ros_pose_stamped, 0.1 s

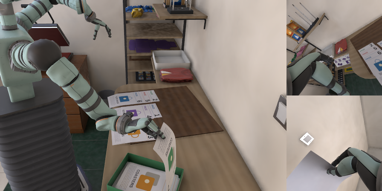R 300 -768 250, 51 -68 -53, 12 -55 82, 0, tips 13 31 106, 15 42 105, 5 37 59. L 466 39 365, 0 0 -100, -100 0 0, 81, tips 13 10 103, 18 -89 104, 3 -90 105. Base. Camera -56 -1208 722, 47 73 -49, 84 -54 0
right_pose: {position: {x: 0.2997, y: -0.7679, z: 0.2503}, orientation: {x: 0.857, y: 0.177, z: 0.207, w: 0.438}}
right_gripper: {position: 0.0000}
right_thumb: {thumb_x: 0.0129, thumb_y: 0.0310, thumb_z: 0.1058}
right_index: {index_x: 0.0151, index_y: 0.0424, index_z: 0.1054}
right_middle: {middle_x: 0.0053, middle_y: 0.0367, middle_z: 0.0586}
left_pose: {position: {x: 0.4658, y: 0.0388, z: 0.3654}, orientation: {x: -0.707, y: 0.707, z: -0.001, w: 0.000}}
left_gripper: {position: 0.0806}
left_thumb: {thumb_x: 0.0127, thumb_y: 0.0103, thumb_z: 0.1033}
left_index: {index_x: 0.0178, index_y: -0.0890, index_z: 0.1043}
left_middle: {middle_x: 0.0034, middle_y: -0.0895, middle_z: 0.1052}
base: {forward: 0.0000, left: 0.0000, turn_left: 0.000}

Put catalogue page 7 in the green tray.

right_pose: {position: {x: 0.2989, y: -0.7652, z: 0.2377}, orientation: {x: 0.857, y: 0.177, z: 0.207, w: 0.437}}
right_thumb: {thumb_x: 0.0131, thumb_y: 0.0400, thumb_z: 0.1031}
right_index: {index_x: 0.0153, index_y: 0.0356, index_z: 0.1032}
right_middle: {middle_x: 0.0053, middle_y: 0.0366, middle_z: 0.0592}
left_pose: {position: {x: 0.4658, y: 0.0387, z: 0.3654}, orientation: {x: -0.707, y: 0.707, z: -0.001, w: 0.001}}
base: {forward: -0.0001, left: 0.0000, turn_left: 0.000}
